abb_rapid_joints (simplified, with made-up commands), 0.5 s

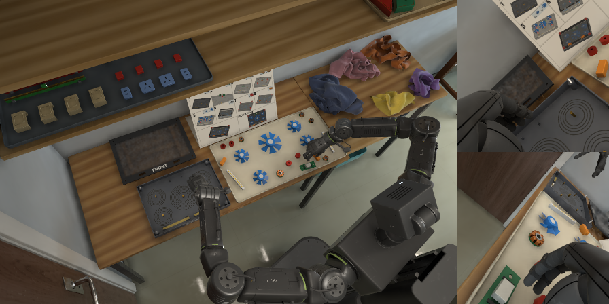R joints 90 72 -109 114 106 -41 -40, 439 -230 57, 0 0 -100, 35 94 0, 35, tips 13 16 104, 20 63 105, 5 63 105, -8 33 56, -18 33 50. L joints 114 56 -123 95 85 -41 28, 599 277 153, 0 0 -100, -97 26 0, 81, tips 13 10 103, 18 -89 104, 3 -90 105, -11 -90 102, -24 -88 86. Torso joints 632. Base. Camera 198 539 1362, 34 -33 -88, -64 -77 4
T_ROB_R: MoveAbsJ [89.9,72.0,-108.5,113.8,106.1,-41.2,-40.2], v10, fine, tool0;
T_ROB_R: g_MoveTo 34.5;
T_ROB_R: Set_thumb [12.7,15.9,104.3];
T_ROB_R: Set_index [19.7,62.8,105.4];
T_ROB_R: Set_middle [5.2,63.3,104.8];
T_ROB_R: Set_ring [-8.4,33.4,55.9];
T_ROB_R: Set_little [-18.3,32.7,49.8];
T_ROB_L: MoveAbsJ [113.7,55.6,-123.2,94.8,85.1,-41.4,28.3], v10, fine, tool0;
T_ROB_L: g_MoveTo 80.6;
T_ROB_L: Set_thumb [12.7,10.4,103.3];
T_ROB_L: Set_index [17.7,-89.1,104.2];
T_ROB_L: Set_middle [3.3,-89.5,105.2];
T_ROB_L: Set_ring [-10.5,-90.1,102.1];
T_ROB_L: Set_little [-23.7,-87.9,85.7];
Set_torso [632.3];
Set_base [0.0,0.0,0.0];

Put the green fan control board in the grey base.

T_ROB_R: MoveAbsJ [90.2,69.1,-113.6,115.7,100.9,-35.5,-34.8], v60, fine, tool0;
T_ROB_R: g_MoveTo 34.6;
T_ROB_R: Set_thumb [12.8,15.8,104.3];
T_ROB_R: Set_index [19.8,63.0,105.4];
T_ROB_R: Set_middle [5.2,63.4,104.9];
T_ROB_R: Set_ring [-8.6,34.1,55.2];
T_ROB_R: Set_little [-18.1,32.7,49.7];
T_ROB_L: MoveAbsJ [113.8,55.6,-123.1,94.8,85.2,-41.6,28.2], v10, fine, tool0;
Set_torso [630.9];
Set_base [-0.1,0.0,0.0];
